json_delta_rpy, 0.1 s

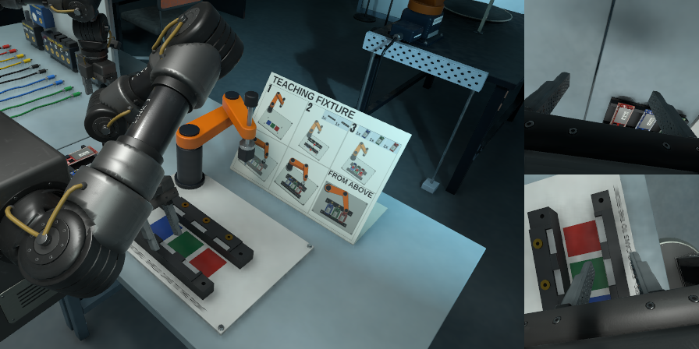R 306 -164 77, -3 -50 -87, -100 6 0, 50. L 533 341 122, 0 0 -100, 0 -100 0, 110. Base. Camera -106 -649 758, 66 42 -62, 60 -79 10

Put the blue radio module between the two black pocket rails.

{}
